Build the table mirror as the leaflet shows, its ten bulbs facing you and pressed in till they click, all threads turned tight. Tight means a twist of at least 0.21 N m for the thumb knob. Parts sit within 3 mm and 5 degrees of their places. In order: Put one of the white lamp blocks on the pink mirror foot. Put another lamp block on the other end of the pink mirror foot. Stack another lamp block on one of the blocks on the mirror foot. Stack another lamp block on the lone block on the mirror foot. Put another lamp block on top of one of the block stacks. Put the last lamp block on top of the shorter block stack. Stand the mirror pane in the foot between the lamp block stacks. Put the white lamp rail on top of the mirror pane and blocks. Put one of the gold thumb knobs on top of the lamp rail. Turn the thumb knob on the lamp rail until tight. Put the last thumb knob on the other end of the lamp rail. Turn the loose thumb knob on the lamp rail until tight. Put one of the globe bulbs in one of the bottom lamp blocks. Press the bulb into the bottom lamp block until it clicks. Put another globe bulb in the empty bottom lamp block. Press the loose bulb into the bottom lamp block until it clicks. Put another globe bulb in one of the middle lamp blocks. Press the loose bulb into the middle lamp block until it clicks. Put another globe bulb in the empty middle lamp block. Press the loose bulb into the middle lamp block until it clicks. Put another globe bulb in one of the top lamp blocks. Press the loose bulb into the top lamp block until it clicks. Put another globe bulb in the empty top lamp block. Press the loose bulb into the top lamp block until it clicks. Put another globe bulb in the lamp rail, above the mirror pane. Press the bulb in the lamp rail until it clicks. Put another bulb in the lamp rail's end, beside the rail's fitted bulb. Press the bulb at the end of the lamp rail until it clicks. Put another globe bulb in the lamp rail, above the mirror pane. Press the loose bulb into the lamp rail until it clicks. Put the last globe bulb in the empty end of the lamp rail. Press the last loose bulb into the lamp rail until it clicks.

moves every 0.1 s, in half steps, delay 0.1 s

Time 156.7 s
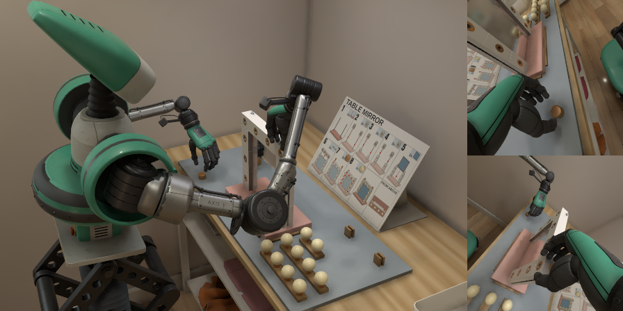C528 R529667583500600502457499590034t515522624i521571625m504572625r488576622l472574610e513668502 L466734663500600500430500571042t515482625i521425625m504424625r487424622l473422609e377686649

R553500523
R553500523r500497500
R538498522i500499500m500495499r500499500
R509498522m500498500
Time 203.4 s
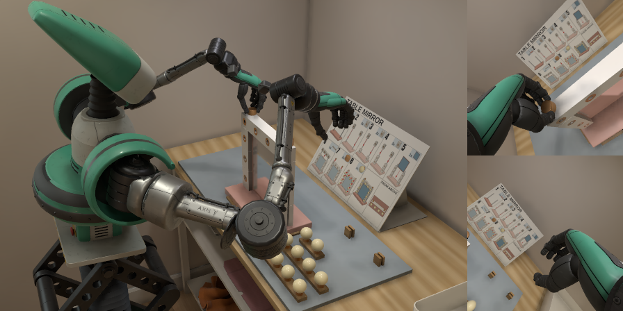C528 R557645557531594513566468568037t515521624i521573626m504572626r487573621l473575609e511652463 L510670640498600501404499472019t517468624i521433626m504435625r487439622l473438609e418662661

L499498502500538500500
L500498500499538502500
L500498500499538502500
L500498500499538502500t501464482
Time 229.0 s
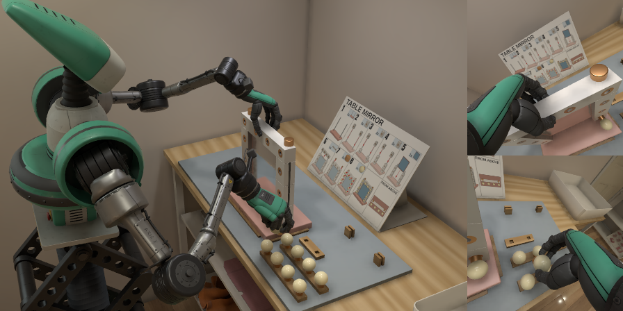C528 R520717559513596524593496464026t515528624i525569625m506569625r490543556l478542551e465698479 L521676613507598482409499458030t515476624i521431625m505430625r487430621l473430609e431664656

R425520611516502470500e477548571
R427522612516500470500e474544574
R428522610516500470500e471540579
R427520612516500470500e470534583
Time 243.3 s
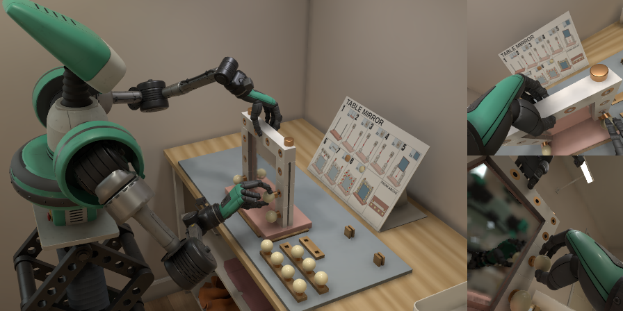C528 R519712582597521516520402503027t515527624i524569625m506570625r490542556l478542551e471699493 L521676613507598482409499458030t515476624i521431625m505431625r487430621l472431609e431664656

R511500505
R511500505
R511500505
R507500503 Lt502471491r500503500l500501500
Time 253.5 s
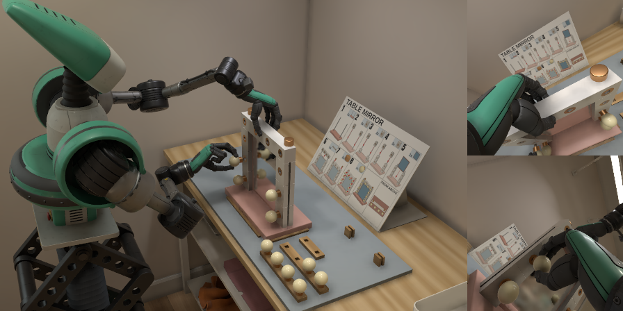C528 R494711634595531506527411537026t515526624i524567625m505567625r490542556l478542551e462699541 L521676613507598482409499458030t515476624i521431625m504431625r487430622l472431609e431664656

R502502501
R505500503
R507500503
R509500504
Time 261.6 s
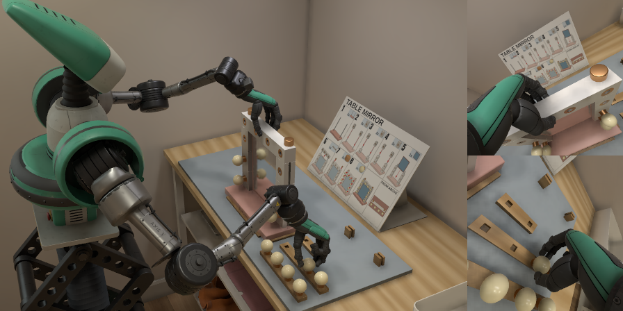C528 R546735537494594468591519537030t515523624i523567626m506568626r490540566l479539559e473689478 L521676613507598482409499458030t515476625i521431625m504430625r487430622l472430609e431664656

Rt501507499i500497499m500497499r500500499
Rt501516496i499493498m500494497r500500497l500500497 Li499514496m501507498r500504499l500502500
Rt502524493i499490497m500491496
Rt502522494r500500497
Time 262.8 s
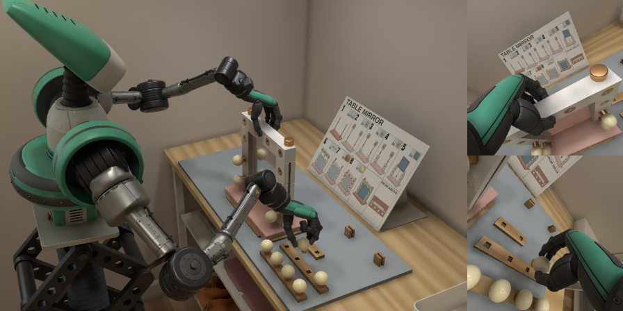C528 R539718546523595480592485536026t515525624i523566625m506566625r490541558l478541552e469688470 L521676613507598482409499458030t515476625i521431625m504430625r487430622l472431609e431664656

R434446575531500430500
R435446576531502430500r500501499
R436448574531502430500
R436448574532502429500e460552538
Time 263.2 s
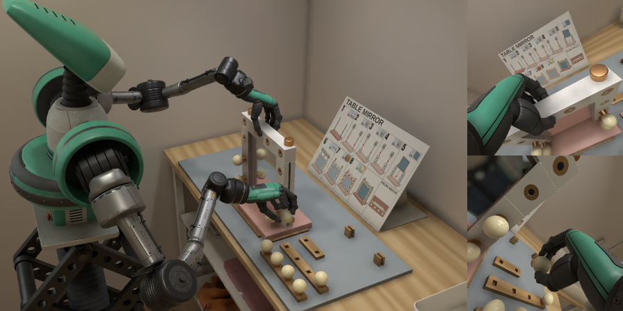C528 R528707561564577498574438527026t515525624i523566625m506566625r490542557l478541551e459697472 L521676613507598482409499458030t515476625i521431625m504430625r487430622l472431609e431664656

R438450575532500429500r499501499e468548549
R442452576532500429500e477544562
R449456575527500433500e488540572
R475466563520500452500e501526563
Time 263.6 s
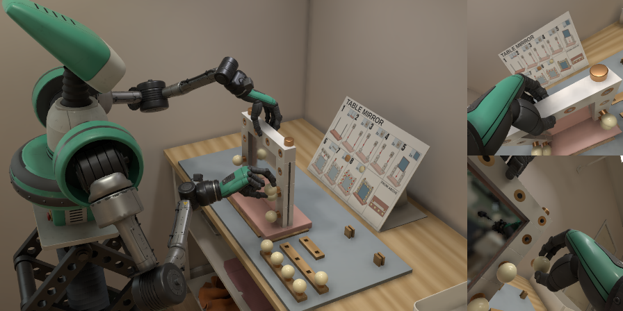C528 R517695576592538510537408509026t515525624i523566625m506566625r489543556l478542551e455706483 L521676613507598482409499458030t515476625i521431625m504430625r487430622l472431609e431664656

R502482543511500472500e511512547 Ll501503499
R514492522
hold
hold
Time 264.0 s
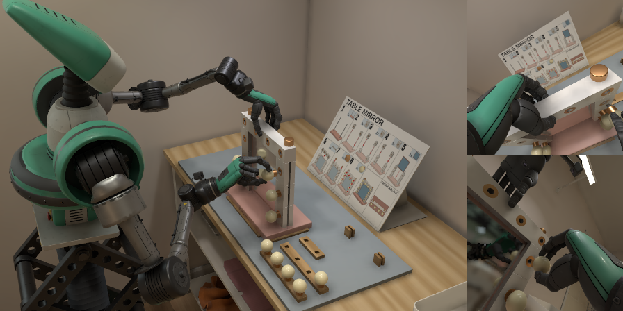C528 R518692582596526511525403505026t515525624i523566625m506566625r489543556l478542551e456708489 L521676613507598482409499458030t515476625i521431625m504430625r487430622l473431609e431664656

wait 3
R501502498
Lt502473491i500513497l500502500
hold
hold
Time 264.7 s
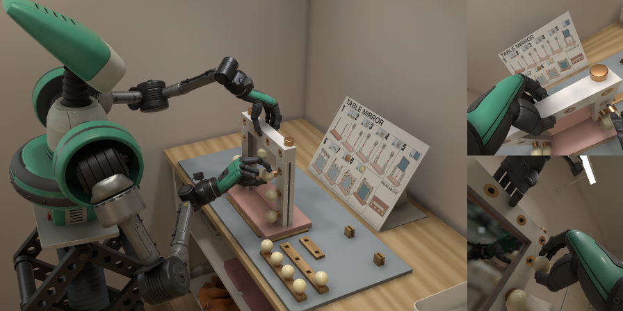C528 R518693581596526511525403505026t515525624i523566625m506566625r489543556l478542551e456707489 L521676613507598482409499458031t515476624i521431625m504430625r487430622l472431609e431664656

R501500503502494496500
R501500503503490495500
R502500501503492495500
R502498501
R505500503
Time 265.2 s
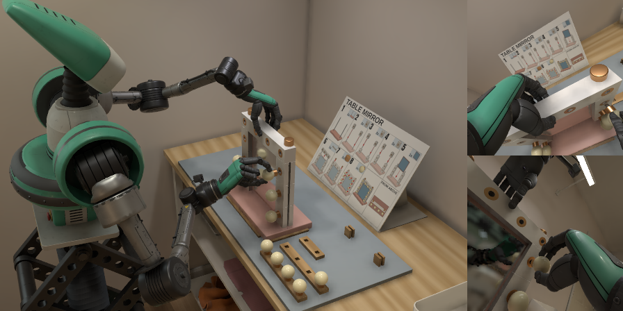C528 R518693582596523516522403504026t515525624i523566625m506566625r489543556l478542551e457706487 L521676613507598482409499458031t515476624i521431625m505430625r487430622l472431609e431664656

R507500503
R509500504
R511498505
R511498505
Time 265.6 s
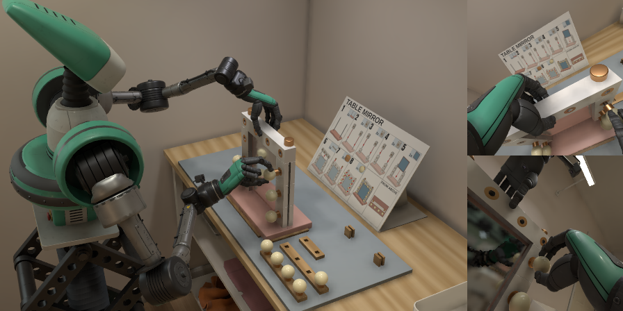C528 R520693583596523516522403504026t515525624i523566625m506566625r489543556l478542551e457706488 L521676613507598482409499458031t515476624i521431625m505430625r487430622l472431609e431664656

R511498505
R507500503
hold
hold
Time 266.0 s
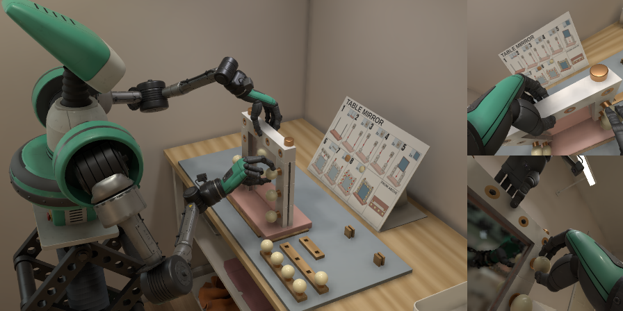C528 R521692583596523516522403504026t514525624i523565625m506566625r489543556l478542551e458707489 L521676613507598482409499458030t515476624i521431625m505430625r487430622l472431609e431664656

Rt501512498i499495499m500495499
R504500502t501500500i500500501m500499500
Rt500499500i500501500m500501500
Rt500499500i500502500m500502500
Rt500499500i500502500m500502500
Rt501498500i500503500m500503500
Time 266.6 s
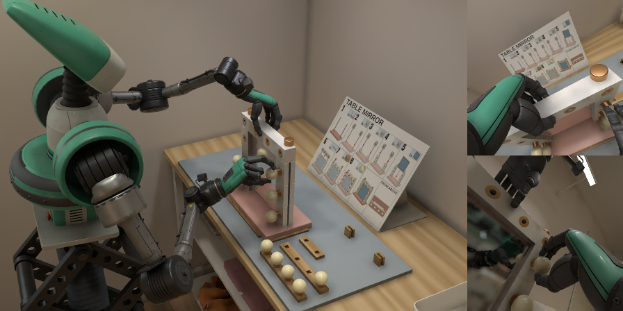C528 R521692583596523516522403504031t514522624i523567626m506568625r489543556l478542551e458707489 L521676613507598482409499458030t515476624i521431625m505430625r487430622l472431609e431664656

Rt501492500i500509500m500509500r500500503l500499502
R496500498r500499504l501497503 Lt502474492m500507498l501502500
R485500490t500496500r500498507l501498505
R472496484t500501500l500499503
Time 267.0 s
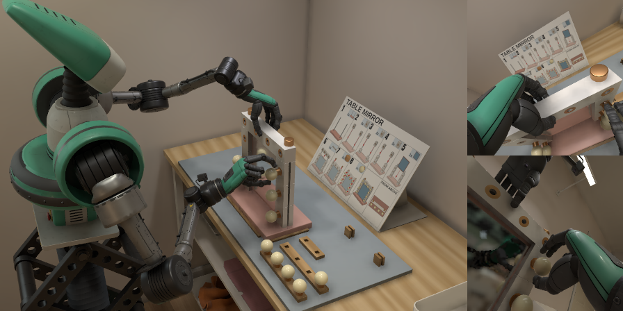C528 R521692583596523516522403504046t515515624i523576626m506577626r490542559l478539554e458707489 L521676613507598482409499458031t515476624i521431625m504430625r487430622l473431609e431664656

R468484483r500500503l500500502
R474472485t500501500r500500502l500500502 Lt502475493i500512497m500506498
R490470493r500500502l501500502
R508474502 L500500500
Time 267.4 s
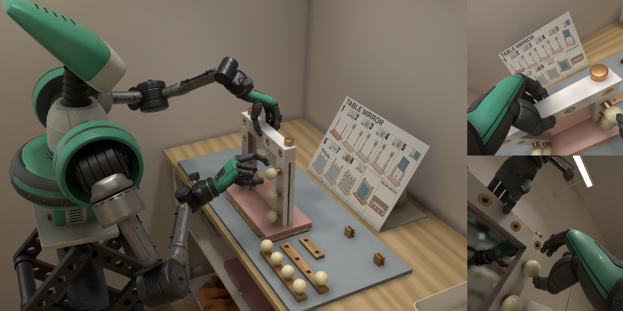C528 R515688580596523516522403504046t515516624i523577626m506578626r490541564l478539558e456706485 L521676613507598482409499458031t515476624i522431625m504430625r487430622l473431609e431664656

R520480509r500500502l501500502 L496500498t501476493i499511497
R525482512 L495500497
R523488513 L491500496
R522488510 L487500494t502473492i499514497m500508498l500502500
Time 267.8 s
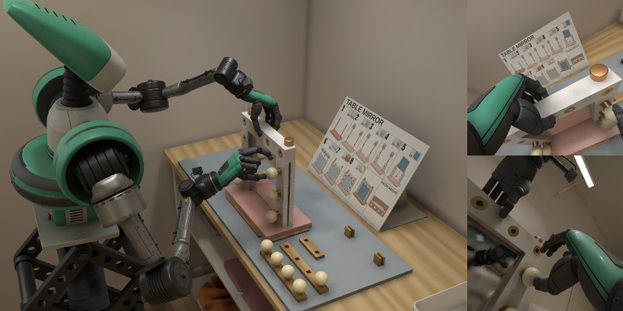C528 R518685582596523516523403505051t512511624i523577626m506578626r490541566l479539560e458706487 L520676613508598482409499458031t515475624i521429625m504429626r487429622l473429609e431665656

R525492512t504506501 L487500494t502472491i499517496m500510497r501506498l500502500
R526494510t506509501 L487500494i499520495m500512497
R523494507t510513501 Lt503474491i499519495m500511497r501506498l500502500
Rt513516501 Lt502478492i499518495r501505499l500502500
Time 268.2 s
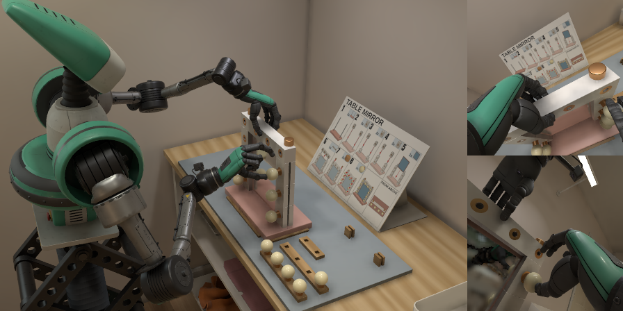C528 R519684583595525516525403505056t507506623i523577626m506578626r490541566l479539560e458707489 L519676613508598482409500458030t515471624i521426626m504426626r487426622l473426609e430665657

Rt514518501 Lt502481494i499517496m500511497l500502500
Rt515521501 Lt501483494i499516496m500511497r500504499l500502500
Rt516523500 Lt502481494i499518496l500502500
Rt517524499 Lt502480493m500512497l500501500
R522498504t517526499 Lt503475490i499522495m500514496r501506498
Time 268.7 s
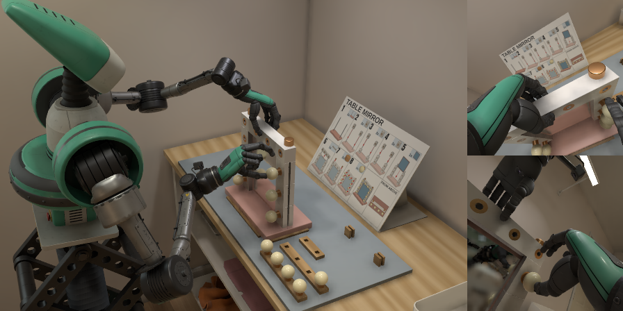C528 R519684583595527516526404506055t509507624i523577626m506578626r490541566l479539560e458707489 L519676613508598482409500458030t515470624i521425626m504425627r487424622l473424609e430665657

Rt518527498 Lt503473489i499523494m500515496
Rt518529497 Li499524494
Rt519530497 Lt503473488r500505499
R516498503t519532496 L496500498t503473489
R499506493t520533495e505494489 L505500503t503474489
R484512482503502493500t519533494 L511500505i499523494
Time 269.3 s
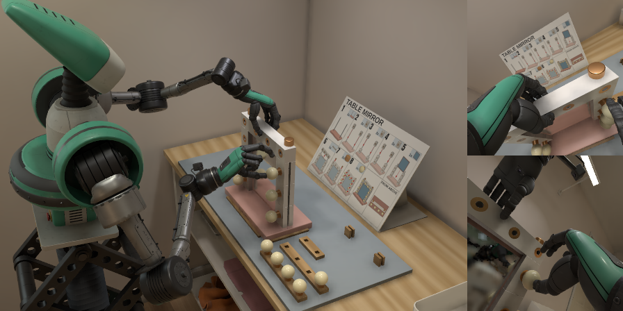C528 R518685582595526516526404506048t515514625i523577626m506578626r490541566l479539560e458706487 L520676613508598482409500458030t515471624i521426626m504426626r487425622l473425609e430665657

R483512474496506500500t516530493 L511500505t503475490i500520495m501513496l500501500
R493514468485516513500t502510497 Lt503475491i500515496m501509497r500502500l500501500
R511522459471526528500t489484504 Lt503474492i500513497m500507498
R532528451462532542500t486477505e493506510 Lt503472491i499514497r500501500
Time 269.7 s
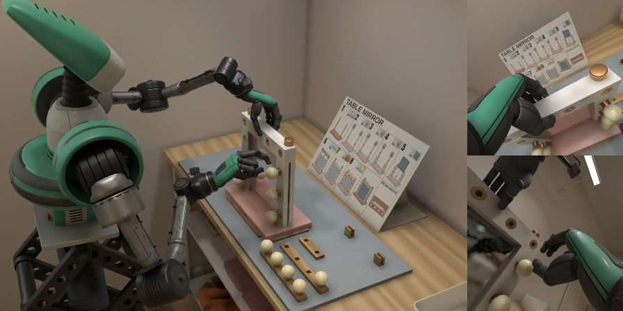C528 R517688575594535504535407512026t526536621i523577626m506578626r490541566l479539560e455707485 L520676613507598482409499458030t515475624i521429626m504429626r487428621l473426609e431665656

R545534446455528552500t489481504e505500509 Lt503471490m500507498r500502500l500501500
R550536442456522556500t495490501e514496507 Lt503473491
R551540438458516560500t498496500e519492502 Lt503474491i500513496
R554542433459512563500e524488500 Lt503475492i500512497m500506498
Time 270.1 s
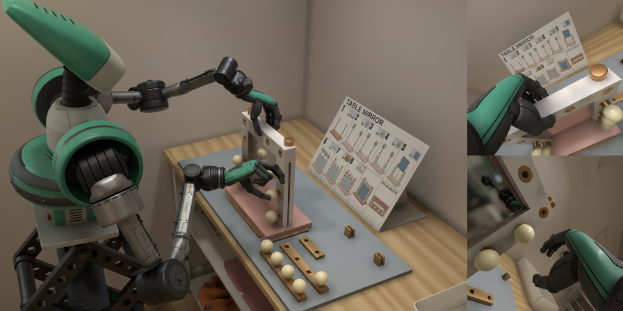C528 R526697562573564475569433529045t516517625i523577626m506578626r490541566l479539560e457706486 L520676613507598482409499458031t515475624i521430626m504429626r487428622l473427609e431665656

R558544430463504564500e529480494
R559548426467494566500 Lt503473491
R562552421471484566500
R563554415478474565500
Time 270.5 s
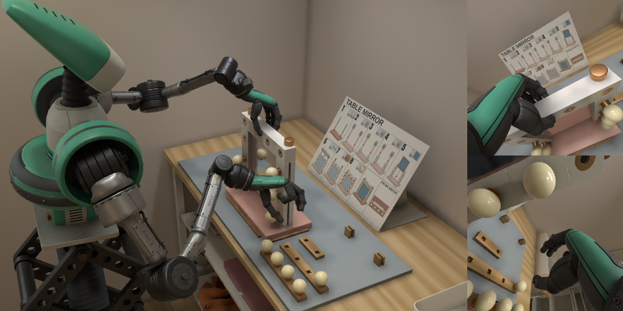C528 R536707547541581458588477542046t515516624i523577626m506578626r490541566l479539560e463701483 L520676613507598482409499458031t515475624i521429626m504429626r487428622l473427609e431664656

R563556413491462562500
R561554414501454558500
R557558416506450554500
R549560428508456544500
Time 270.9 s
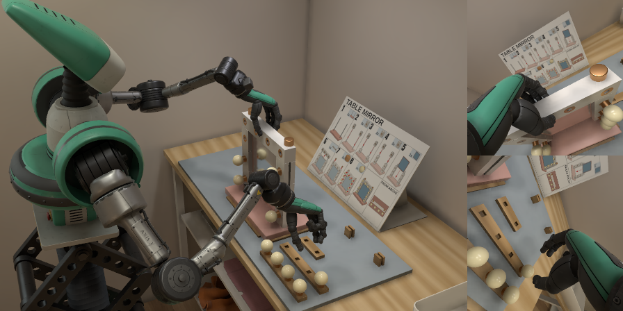C528 R547718530518591462573513567046t515516624i523577626m506578626r490541566l479539560e466693472 L520676613507598482409499458031t515475624i521429626m504429626r487428622l473427609e431664656

R532558455509472528500
R513548482505486513500
R501528498
R499512502
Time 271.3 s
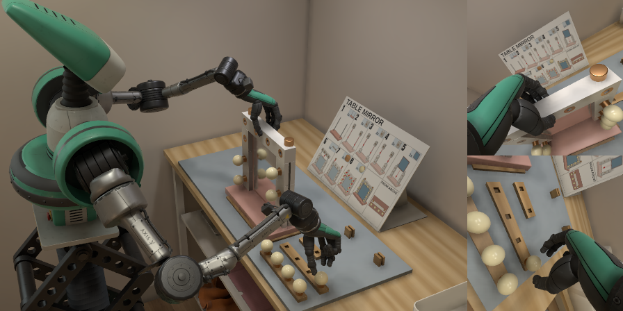C528 R552727524510594468562520576046t515516624i523577626m506578626r490541566l479539560e467691471 L521676613507598482409499458031t515475624i521429626m504429626r487428622l473427609e431664656

hold
hold
R503514499t500501500i500498500m500498500
R504528497t500505500i500494500m500495500
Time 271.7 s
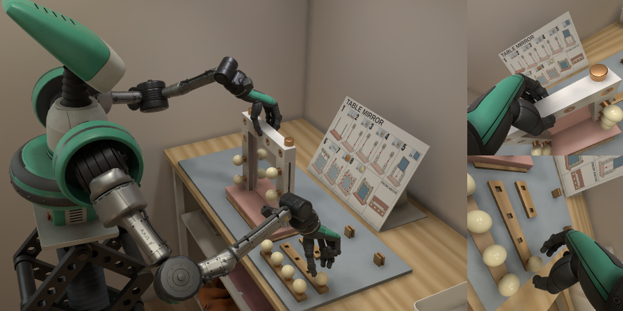C528 R552729524511594468562519576045t515516624i523576626m506577626r490541566l479539560e466691471 L521676613507598482409499458031t515475624i521429626m504429626r487428622l473427609e431664656

R503536495502498501500m500495500 Lt504472491i499513497l500501500
R503528495t500505500i500494500m500495500
R504516497t500504500i500494500m500495500
R502506501t500504500i500494500m500495500 Lt504474491
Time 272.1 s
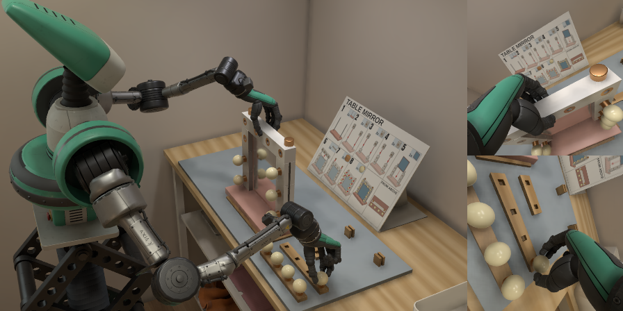C528 R552734523511594469561519577032t515522624i523569626m506571626r490541566l479539560e465693471 L521676613507598482409499458031t515475624i521429626m504429626r487428622l473428609e431664656

Rt500504500i500493500m500494500
Rt500499500i500499500m500494500
Rt500502499i500497499m500499499 Lt504471490m500506499
Rt501512498i499493498m500497498r500500498l500500499
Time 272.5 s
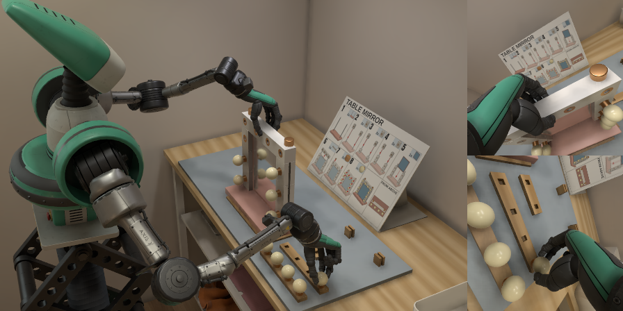C528 R552734523511594469561519577030t515521625i524566626m506566626r490541566l479539560e465693472 L521676613507598482409499458031t515475624i521429626m504429626r487428622l473428609e431664656

Rt501521495i499490497m500494497r500500497l500500497 Lt504473491
R500498500t502522494i499489497m500492497l501500497
R500486500t502522494i498488496m500491497r500500497l501501497
R499468502i498487496m499490496r500500497l501501497 Lt504475492i500512497m501505499
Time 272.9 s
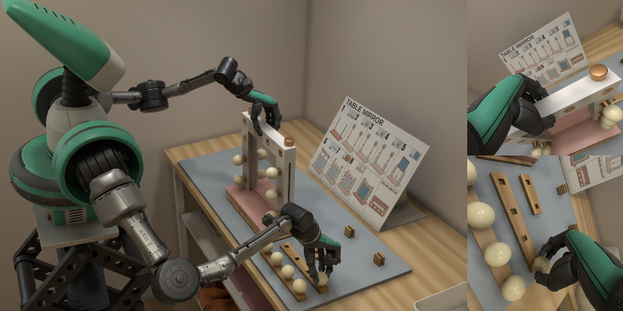C528 R552734523511594468561519577026t515524624i524565626m506566625r490541563l479539556e465692471 L521676613507598482409499458031t515475624i521429626m503429626r487428622l473428609e431664656

R486446516501500498500
R469430532503502495500t503522493r500500497l500500498 Lt504476492i500511497
R447426555504502491500t503523493l500500498
R431430571505502489500t503524493i498487496m500490496r500501497l500500498
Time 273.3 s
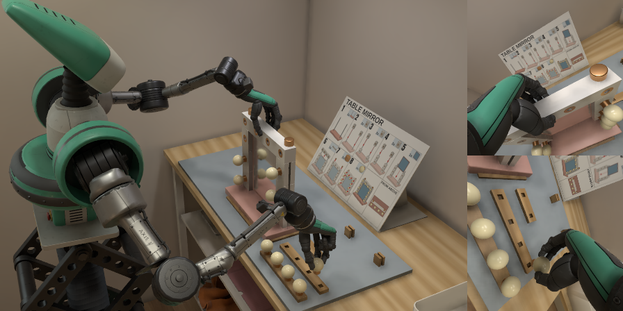C528 R546721529514594470562515577026t515524624i524565626m506566625r490541560l479540553e465691470 L520676613507598482409499458031t515475624i521429626m504429626r487428622l473428609e431664656

R419436581508502488500r500501497l500501498 Lt504472490i499512497m500506498
R419436583508502488500 Lt504470489i499513497
R419436583508502488500 Li499514497
R419434581506502487500r500501499l500501499 Lt504470489
